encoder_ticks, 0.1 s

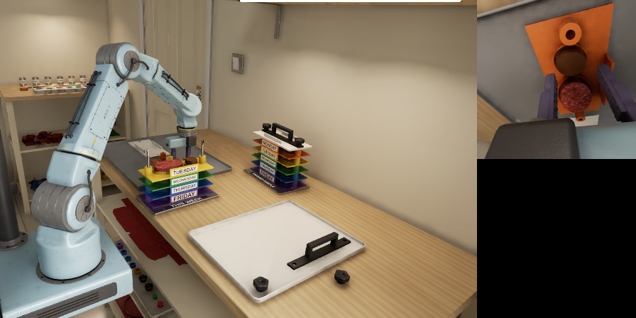R joints -37 33 -16 97 -6 62 90, 528 233 59, -1 0 -100, -100 0 1, 46. Torso joints 469. Base. Camera -85 -870 546, 57 74 -36, 80 -59 6
1622,2423,1865,3146,1985,2751,3074,46,469,0,0,2048

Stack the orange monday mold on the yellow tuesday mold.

1585,2399,1862,3164,1979,2758,3107,11,468,0,0,2048
